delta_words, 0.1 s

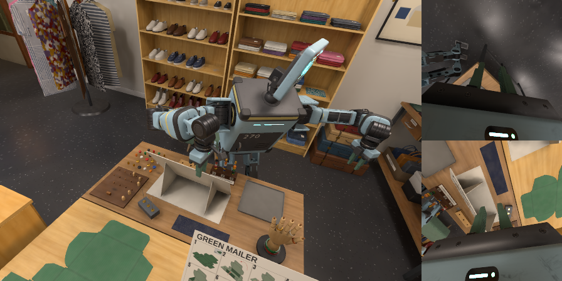R 19 574 557, 0 100 0, -48 0 -87, 25. L 784 646 745, 0 100 -1, 29 -1 -96, 32. Base. Camera 1703, 6 60 80, 100 -10 0

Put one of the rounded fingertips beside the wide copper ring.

R left 1 L left 1 B488477484
